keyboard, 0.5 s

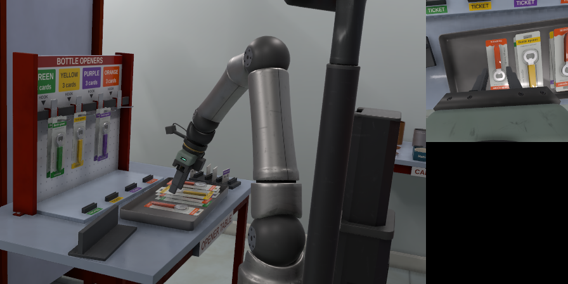R -75 427 1455, -32 94 11, 31 -1 95, 40. Base. Camera 1279, 1 19 98, 100 -7 0

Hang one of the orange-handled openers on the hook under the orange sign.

> a6 f20 w4 q1
